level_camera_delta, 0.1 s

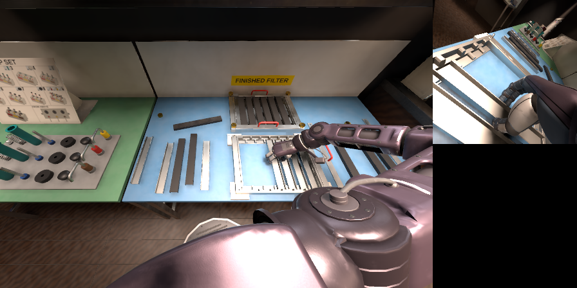R 252 553 287, 0 100 1, -100 0 2, 27, tips 12 19 104, 21 59 105, 5 59 105, -8 35 48, -18 34 44. Base. Head -20 56. Camera 575, 0 83 56, 100 0 0

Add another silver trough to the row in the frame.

R500500501500500500485t501508498i499496499m500497499r500500501l500500500 B500500500 E501500
